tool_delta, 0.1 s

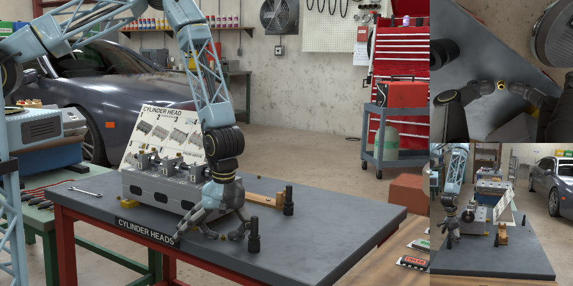R 23 520 1170, 0 99 13, -100 -1 10, 23, tips 0 -24 157, 30 125 157, 0 22 160, -30 124 157. Camera 524, 0 21 98, 100 0 0

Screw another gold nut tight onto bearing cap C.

R500501503500500500502t500500500i500500500m500501501r500500500
